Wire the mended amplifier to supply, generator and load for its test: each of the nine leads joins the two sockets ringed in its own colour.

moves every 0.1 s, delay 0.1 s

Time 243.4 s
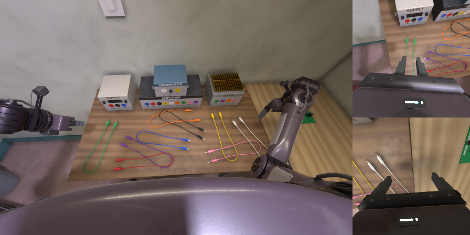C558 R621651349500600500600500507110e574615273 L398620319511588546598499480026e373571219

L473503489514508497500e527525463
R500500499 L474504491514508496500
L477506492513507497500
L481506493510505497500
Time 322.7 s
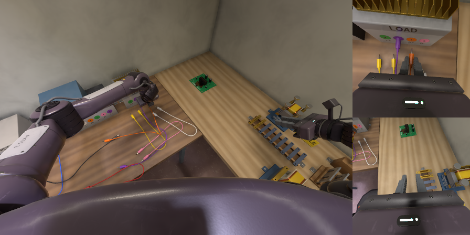C558 R606624328465570563587500549024e623523228 L451662378471587541583500556012e417581298

L495499503501500500500
L491498507502500501500
L492498508
L494499506
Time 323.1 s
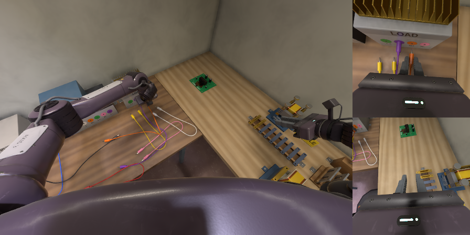C558 R606624328465570563587500549024e623523228 L449662381471586542583500556012e417581299

L495499506e504495504
L495499506
L495499505
L496499505
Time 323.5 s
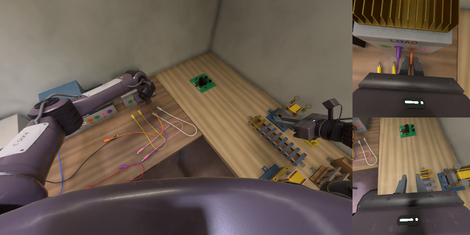C558 R606624328465570563587500549024e623523228 L447662384471586543583500556012e418579300

L497499503
hold
hold
hold
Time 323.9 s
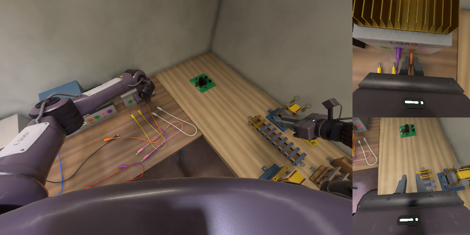C558 R605624328465569563587500549024e623523229 L447662384471586542583501556012e418579300

hold
L495499505
L492499507502499500500
L491498508502499501500
L490498509502499501500
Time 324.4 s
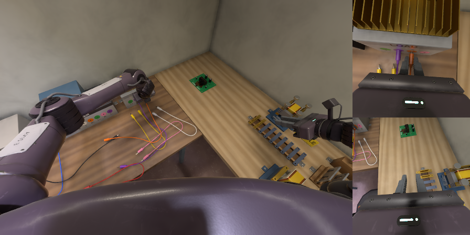C558 R605624329465570563587500549024e623523229 L446662385471586542582500557012e418579301

L488497511503499501500
L486497512504499502500
L487497512
hold
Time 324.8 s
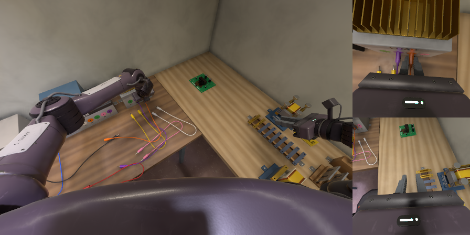C558 R605624329465569563587500549024e623523229 L444662387471586542583500556012e418578301

L493498506503499501500
L496499503502499500500
L499499500501499500500
L500500498
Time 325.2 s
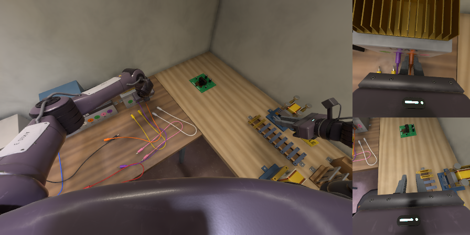C558 R605624329465570563587500549024e623523229 L445662387471586542583500556012e418579301

L500500498
L500500498500500500500
hold
hold
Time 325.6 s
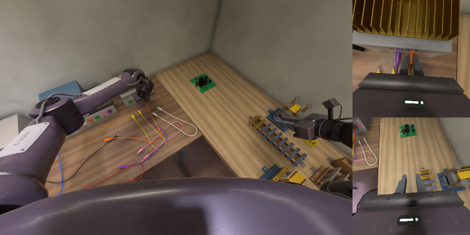C558 R606624328465570563587500549024e623523228 L445662386471586542582500557012e418579300

L500500498500500500512
hold
hold
hold
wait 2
